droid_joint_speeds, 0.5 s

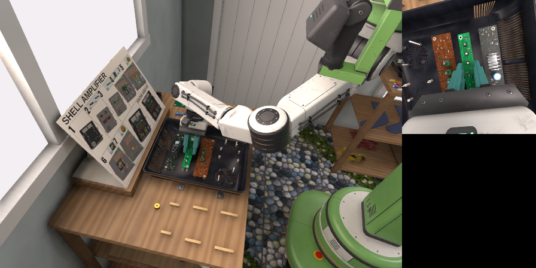R joints -63 75 102 91 -54 -97 48, 767 213 42, -8 44 -89, 99 17 0, 25. Torso joints 421. Base. Camera 548 789 778, 21 -66 -72, -93 -37 7

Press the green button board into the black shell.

[0.01, -0.04, 0.02, -0.04, 0.03, 0.03, 0.00, 0.85, 0.000, 0.000, 0.000, 0.000]
